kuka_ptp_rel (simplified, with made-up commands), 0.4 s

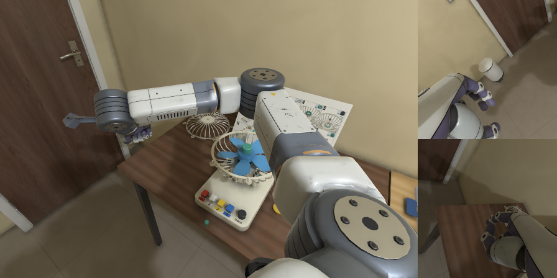R joints 91 47 -92 105 54 -95 97, 589 -251 225, -1 -1 -100, 77 -64 0, 0, tips 33 78 95, 29 110 121, 5 41 64, -10 38 59, -22 37 55. L joints 89 119 -46 127 110 -87 15, 280 451 425, 0 -1 -100, -100 0 0, 26, tips 15 -26 124, 24 -67 126, 6 -67 125, -10 -40 66, -22 -39 59. Torso joints 682. Base. Head -47 39. Camera 108 -61 645, 53 -57 -63, -73 -68 0

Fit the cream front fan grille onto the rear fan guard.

R: PTP_REL {A1 -1.94, A2 4.78, A3 -3.60, A4 -7.55, A5 -2.89, A6 7.56, A7 -9.02}
R: SET_little({little_x -0.1, little_y 0.7, little_z -1.2})
L: PTP_REL {A1 0.03, A2 0.02, A3 -0.02, A4 -0.26, A5 0.07, A6 -0.08, A7 -0.23}
L: GRIP(27.0)
SET_torso({t1 -1.0})
